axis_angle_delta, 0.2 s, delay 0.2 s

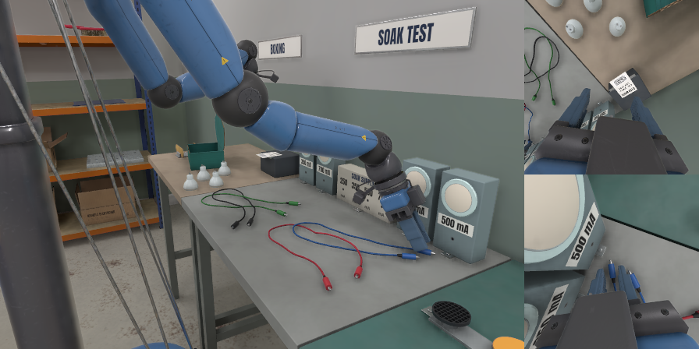R 616 -348 27, 26 -43 -86, -86 -52 0, 25. L 551 319 216, 9 0 -100, 73 68 6, 75. Base. Camera 11 -802 392, 43 85 -29, 89 -46 -2

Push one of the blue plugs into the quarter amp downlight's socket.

right position: 0.1 -0.3 -1.3; rotation: 0.94 -0.08 0.32 0.1
left position: 0.0 0.0 0.1; gripper: 3.7
base: 0.0 0.0 0.0
